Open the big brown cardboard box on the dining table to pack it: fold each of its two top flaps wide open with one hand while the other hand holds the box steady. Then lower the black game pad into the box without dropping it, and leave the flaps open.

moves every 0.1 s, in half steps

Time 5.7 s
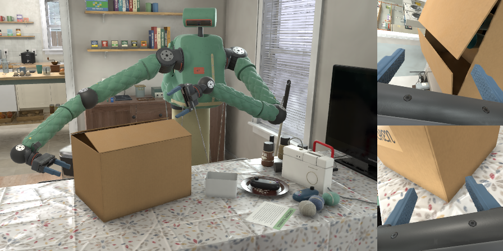C514 R362650631594531485484500401080e360587748 L481583667425538446530593522110e625610753

Re523492465
Re526494464
Re526498464
Re527500465
Re527502465
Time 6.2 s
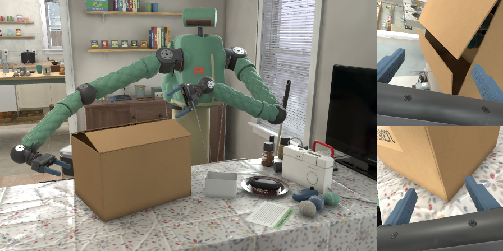C514 R362650631594531485484500401080e359580746 L481583667425538446530593522110e625610753

Re528502463
Re530502464
Re531504462
Re531506462
hold
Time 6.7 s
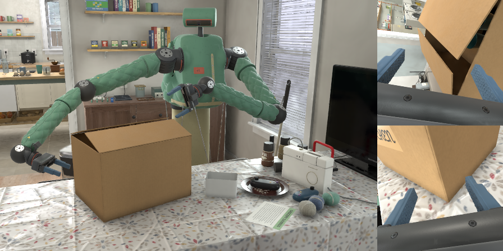C514 R362650631594531485484500401080e359575743 L481583667425538446530593522110e625610753

hold
hold
L500496504
R509500505 L496498503
R519504503 L494502499
R533508501 L486508493
